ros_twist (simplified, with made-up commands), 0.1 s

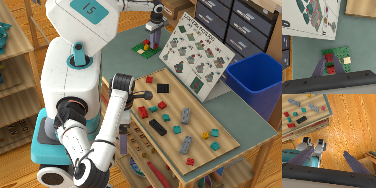R 240 -260 1063, 0 0 -100, 0 -100 0, 128. L 415 647 782, 0 0 -100, -71 -70 0, 30. Base. Camera 251 -1136 2146, 4 71 -70, 100 -2 3

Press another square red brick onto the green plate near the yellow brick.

right_twist: {linear: {x: 0.000, y: 0.000, z: 0.000}, angular: {x: 0.00, y: 0.00, z: 0.00}}
right_gripper: {position: 0.128}
left_twist: {linear: {x: 0.003, y: 0.000, z: -0.023}, angular: {x: 0.00, y: 0.00, z: 0.00}}
left_gripper: {position: 0.000}
cmd_vel: {linear: {x: 0.000, y: 0.000}, angular: {z: 0.00}}
